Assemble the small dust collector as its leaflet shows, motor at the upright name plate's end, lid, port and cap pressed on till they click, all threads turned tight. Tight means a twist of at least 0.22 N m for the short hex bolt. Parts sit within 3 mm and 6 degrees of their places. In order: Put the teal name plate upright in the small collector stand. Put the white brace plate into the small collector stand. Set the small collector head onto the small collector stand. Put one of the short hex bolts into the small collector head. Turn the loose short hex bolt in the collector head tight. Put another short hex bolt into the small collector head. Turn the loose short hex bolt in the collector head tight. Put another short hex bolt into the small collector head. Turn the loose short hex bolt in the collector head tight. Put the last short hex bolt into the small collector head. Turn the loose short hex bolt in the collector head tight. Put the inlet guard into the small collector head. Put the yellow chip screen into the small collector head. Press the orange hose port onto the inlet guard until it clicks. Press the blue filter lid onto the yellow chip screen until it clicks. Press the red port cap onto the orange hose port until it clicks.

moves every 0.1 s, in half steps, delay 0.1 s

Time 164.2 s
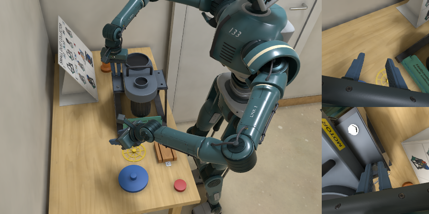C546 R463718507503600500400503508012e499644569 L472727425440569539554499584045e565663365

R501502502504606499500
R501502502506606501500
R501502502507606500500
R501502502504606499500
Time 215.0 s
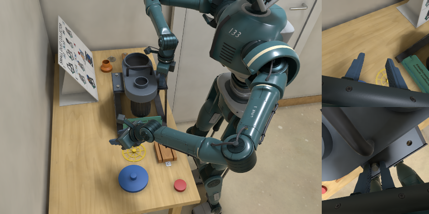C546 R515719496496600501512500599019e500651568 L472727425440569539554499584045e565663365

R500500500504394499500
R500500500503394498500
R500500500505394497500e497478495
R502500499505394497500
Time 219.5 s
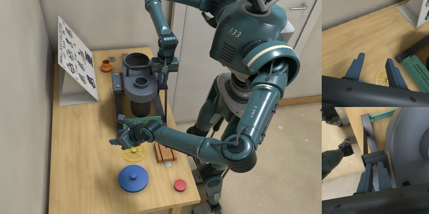C546 R515719496496600501400496493012e498642566 L472727425440569539554499584045e565663365

R500500503497606502500
R500500503497606502500e501508504
R500500503497606502500
R500500503497608502500
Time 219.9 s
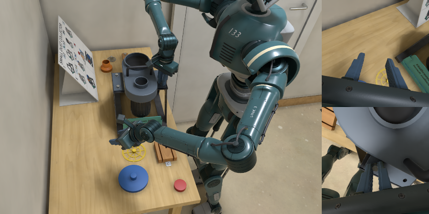C546 R515719496496600501426496567012e499646567 L472728425440569539554499584045e565663365

R501500502497606502500
R501500502497606502500
R501500502496606501500e503512500
R501500502496606501500
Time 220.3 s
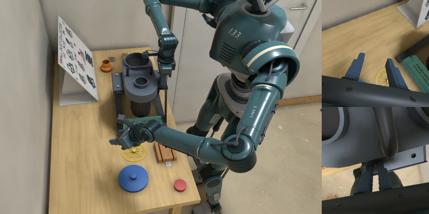C546 R514719496495600501497499600012e499650567 L472727425440569539554499584045e565663365

R501498502497602502500
R501498502497584502500
R500498500497562502510
R500498500498532501507
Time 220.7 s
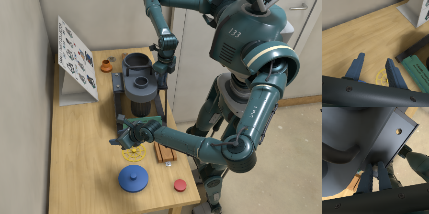C546 R515719496495600501561502579013e500653568 L472727425440569539554499584045e565663365

hold
hold
R500500500500500500500
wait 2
R500502500500478500500e499490498
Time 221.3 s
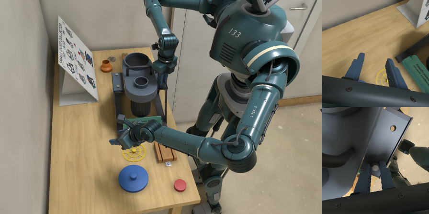C546 R515718496495600501568503573019e500653568 L472727425440569539554499584045e565663365

R500502500502452499500
R500500500503426498500
R502500499503404498500
R502500499503394498500
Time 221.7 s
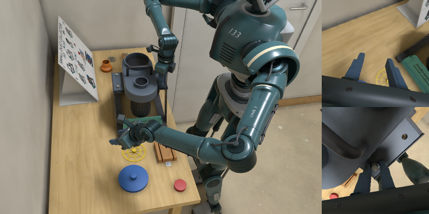C546 R515719496495600501532501595019e500651568 L472727425440569539554499584045e565663365

R500500500506394498500e495478493
R498500501506394498500
R500500500503392498500
R502500499503394498500
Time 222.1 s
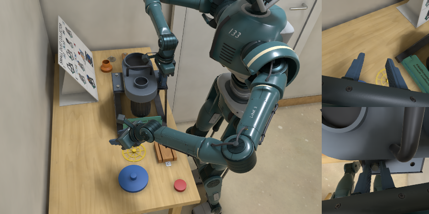C546 R515719496496600501453497588019e499648567 L472727425440569539554499584045e565663365

R500498500503394498500e498480494
R500498500504394499500
R500500500504394499500
R500500500505394497500
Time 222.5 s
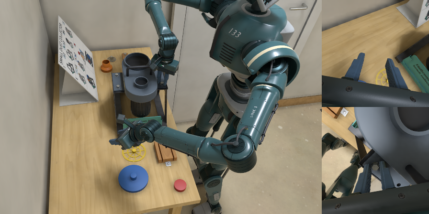C546 R515719496495600501404495527019e499644566 L472727425440569539554499584045e565663365

R498500501505394497500
R500500500503394498500e499480496
R500500500504394499500
R500500500504396499500
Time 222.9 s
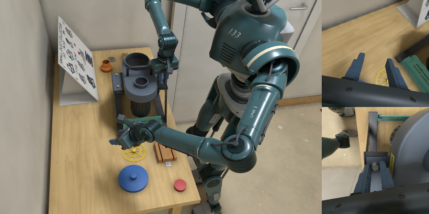C546 R515719496496600501409497458019e498641565 L472728426440569539554499584045e565663365

R500500500503396498500
R501500502505394497500
R500500500506392498500e499484491
R499500498504394499500
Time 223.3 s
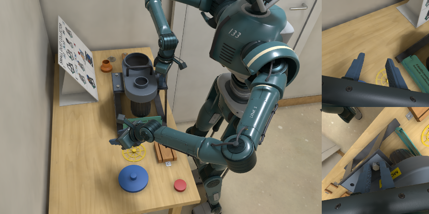C546 R515719496496600502476500403019e498639565 L472727425440569539554499584045e565663365

R500500500503394498500
R501500502505396497500e499484496
R500500500506394498500
R499500498504394499500
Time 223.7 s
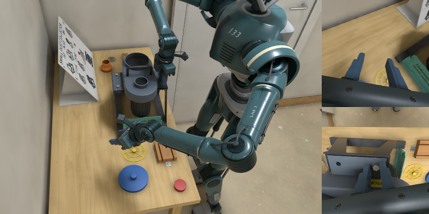C546 R515718496495600501554504416019e498636563 L472727426440569539554499584045e565663365

R500500500503398498500
R501500502503416498500
R500500500502440499481
R500500500502466499500
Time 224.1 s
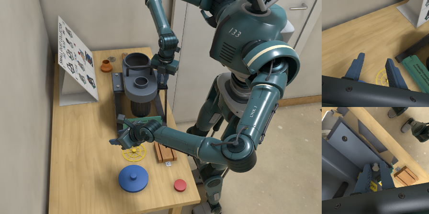C546 R515719496495600501593505464019e498634562 L472727425440569539554499584045e565663365

hold
hold
hold
hold
R500500500501504502500
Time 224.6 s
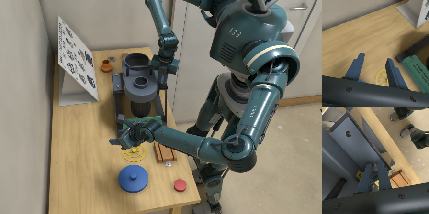C546 R515719496495600501597505478012e498634562 L472727425440569539554499584045e565663365

R500500500500522503500e499494496
R500500500498544501500
R498500501497572502500
R498500501497592502500
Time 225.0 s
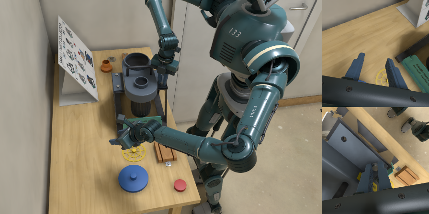C546 R515719496495600501592505462012e498633562 L472727425440569539554499584045e565663365

R498500501497598502500
R498500501495602503500e501508504
R498500501495602503500
R498500501497602502500
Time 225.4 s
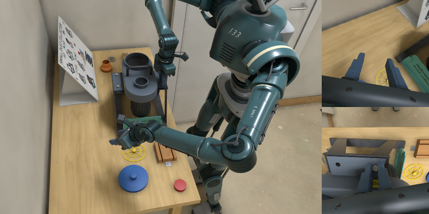C546 R515719496495600501535503406012e498636563 L472728425440569539554499584045e565663365

R498500501497604502500
R498500501495604503500e500508507
R498500501495602503500
R498500501495602503500
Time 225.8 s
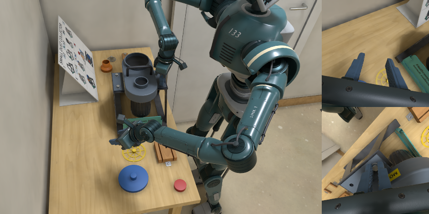C546 R515719496496600502459500409012e498639564 L472727425440569539554499584045e565663365

R500498503495602503500
R500498503494602502500e503508508
R500498503496602501500
R500498503497602502500
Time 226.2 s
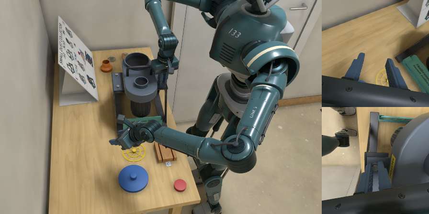C546 R515719496496600501407497463012e498642565 L472728425440569539554499584045e565663365

R500498503497602502500
R500498503497600502500
R500498503497582502500e501506504
R500498503498558501500
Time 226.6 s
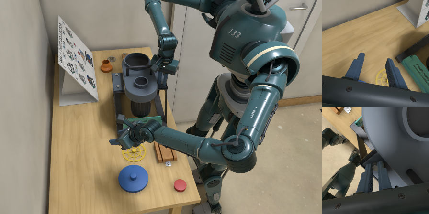C546 R515719496496600501407496536012e499645566 L472727425440569539554499584045e565663365

R500498503500530503500
R500498503501510502500
hold
hold
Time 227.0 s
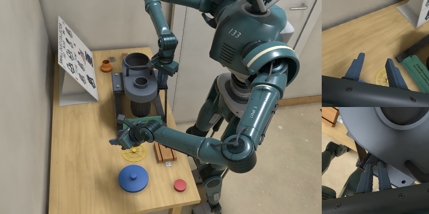C546 R515719496496600501416496554012e499645567 L472727425440569539554499584045e565663365

R500498503500506500500
R500498503500512500500
R500498503501520502500
R500498503501526502500
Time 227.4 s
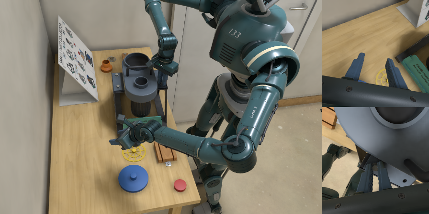C546 R515719496496600501418497558012e499646567 L472727425440569539554499584045e565663365

R500498503498528501500
R500498503498528501500
R501498502501528502500
R501498502501528502500
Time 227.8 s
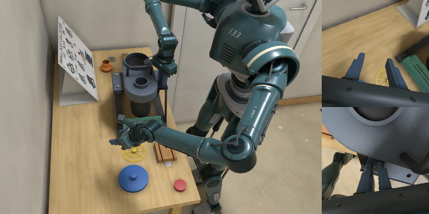C546 R515719496496600500434497575012e499647567 L472727425440569539554499584045e565663365

R501498502498528501500
R501498502498528501500
R501498502500522500500
R501498502500514500500
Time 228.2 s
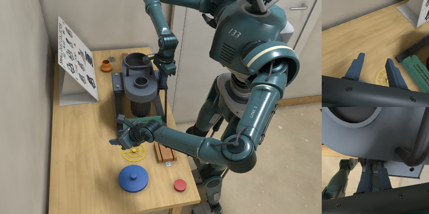C546 R515719496496600500450497587012e499648567 L472727425440569539554499584045e565663365

R501498502500512500500
R500500500500498500500
hold
hold
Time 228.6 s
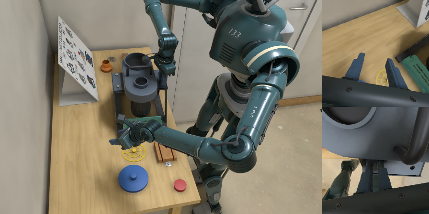C546 R515719496496600500452498588012e499648567 L472727425440569539554499584045e565663365

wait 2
R500500500500506500500
R500500500500510500500
hold
R500500500500506500500
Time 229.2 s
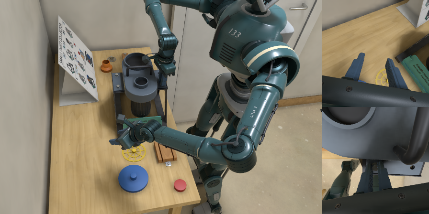C546 R515719496496600500455498589012e499648568 L472727425440569539554499584045e565663365

hold
hold
R500500500500500500510
R500500500500500500507
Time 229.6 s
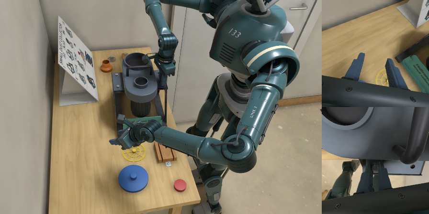C546 R515719496496600500456498590012e499649568 L472727425440569539554499584045e565663365

hold
hold
hold
R500494500
R500486500
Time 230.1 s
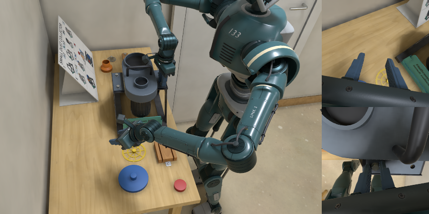C546 R515719496496600500456498590019e499649568 L472727425440569539554499584045e565663365

R500474503
R500464507500500500513
R497454519
R494448533
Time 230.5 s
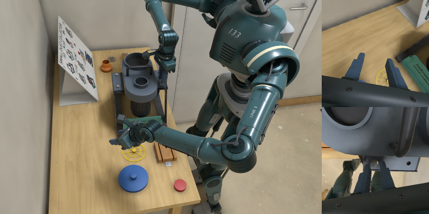C546 R515713497496600500456498590023e500646569 L472727425440569539554499584045e565663365

R489448554
R480450570
R473456580
R466464584e562484586
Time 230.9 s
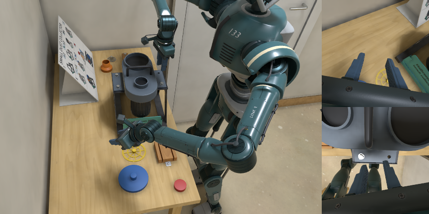C546 R512702508496600500456498590032e506640583 L472727425440569539554499584045e565663365

R459476585e566492581
R455488585e568504572
R449500587
R446508587
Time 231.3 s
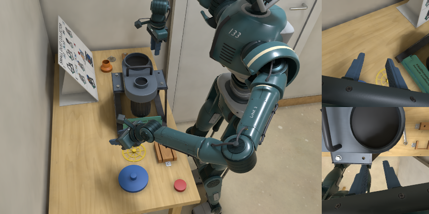C546 R503696527496600500456498590032e520639601 L472727425440569539554499584045e565663365

R445520585
R443528583500498500500
R445534582500496500500
R446538579501496502500
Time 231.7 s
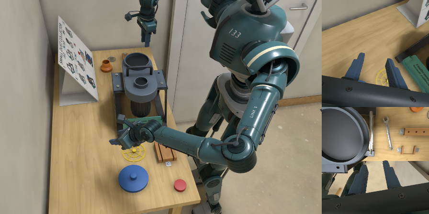C546 R491700546496600500455498590032e533642610 L472727425440569539554499584045e565663365

R449542577503494500500
R452546575502492499500
R454552574500490500500
R455556573500490500500
